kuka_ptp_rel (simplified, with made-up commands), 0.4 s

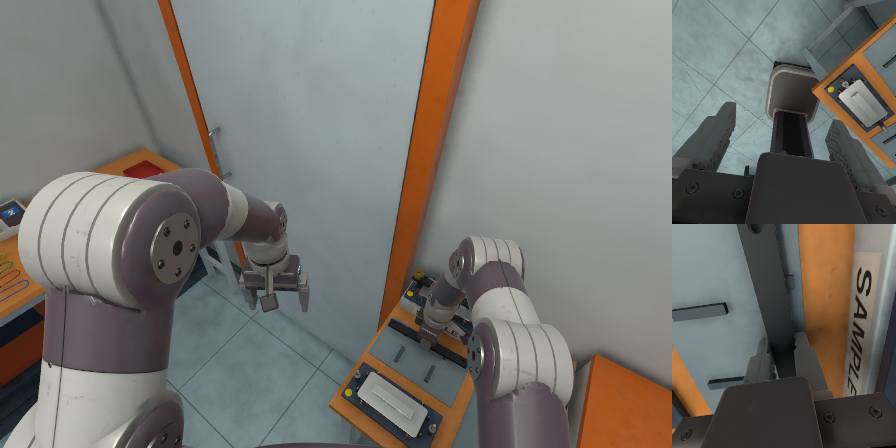R joints 5 66 19 78 -1 17 -65, 480 -229 18, 0 0 -100, 86 -50 0, 24. L joints -9 6 22 109 0 43 9, 390 137 326, 0 0 -100, 0 -100 0, 94. Torso joints 876. Base. Camera 25 4 902, 72 4 -69, 5 -100 0

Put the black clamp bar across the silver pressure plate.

R: PTP_REL {A1 -0.60, A2 -9.04, A3 0.99, A4 7.21, A5 0.10, A6 0.92, A7 0.49}
R: GRIP(13.6)
L: PTP_REL {A1 0.01, A2 -0.12, A3 0.02, A4 0.13, A5 0.01, A6 -0.06, A7 -0.01}
